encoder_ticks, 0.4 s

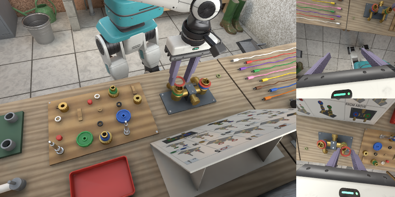R joints 110 24 -109 78 -70 84 -114, 532 -135 984, -1 -1 -100, -28 -96 1, 45. L joints 144 50 -106 108 131 -104 59, 341 229 1179, 0 0 -100, 0 -100 0, 128. Torso joints 355. Base. Camera 771 -459 1429, -43 36 -83, 57 82 6
3295,2319,804,2934,1251,3002,753,45,3689,2616,842,3281,3537,859,2717,128,355,0,0,2048

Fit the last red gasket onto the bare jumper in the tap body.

3289,2302,801,2920,1252,2991,755,35,3689,2617,842,3282,3536,860,2717,128,356,0,0,2048
